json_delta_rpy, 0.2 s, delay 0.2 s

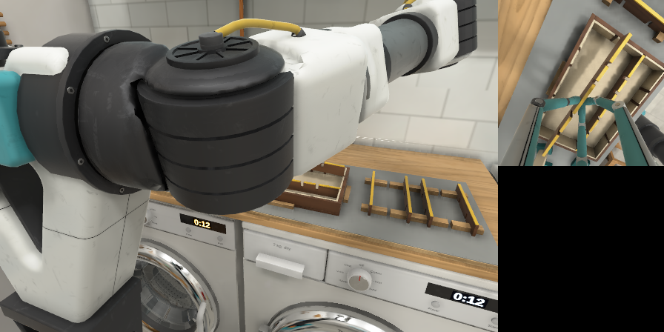R 618 -133 79, -4 1 -100, -100 3 4, 0, tips 0 -7 198, 2 5 199, -5 5 198. Base. Camera -159 -302 427, 84 33 -43, 36 -93 -2

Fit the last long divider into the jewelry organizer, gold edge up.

{"arm": {"position": {"x": 0.8, "y": 0.8, "z": -3.2}, "rotation": {"roll": 0.1, "pitch": -0.1, "yaw": 0.4}, "grip": 0.45}}
